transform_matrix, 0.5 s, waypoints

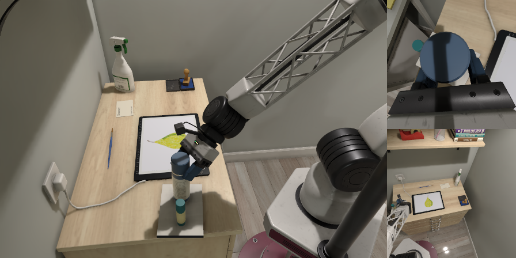R 378 382 137, 21 72 -66, 96 -28 0, 51. Camera 29 765 712, 48 -60 -64, -78 -63 0
matrix: 0.184 0.960 0.212 0.378 0.637 -0.280 0.718 0.382 0.749 0.003 -0.663 0.137; gripper: 0.051

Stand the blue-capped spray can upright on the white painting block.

matrix: 0.183 0.960 0.212 0.377 0.639 -0.280 0.717 0.380 0.747 0.004 -0.664 0.138; gripper: 0.078
